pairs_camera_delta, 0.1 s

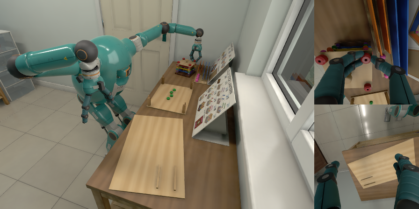R -238 18 691, -3 82 57, 44 -50 74, 126, tips 0 -75 146, 12 74 147, -12 74 147. L 347 -408 1554, -2 82 57, 79 36 -49, 15, tips 0 17 145, 12 -14 146, -12 -16 145. Base. Camera 666, 3 -82 -57

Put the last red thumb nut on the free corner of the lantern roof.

R: position x=+0 y=+0 z=+0 | L: position x=-1 y=+1 z=+0 rotation rx=-0.7 ry=+23.0 rz=+16.0 grip=-15 thumb thumb_x=+0 thumb_y=-6 thumb_z=-2 index index_x=+0 index_y=+4 index_z=-1 middle middle_x=+0 middle_y=+5 middle_z=-2 | base forward=+0 left=+0 turn_left=+0.0
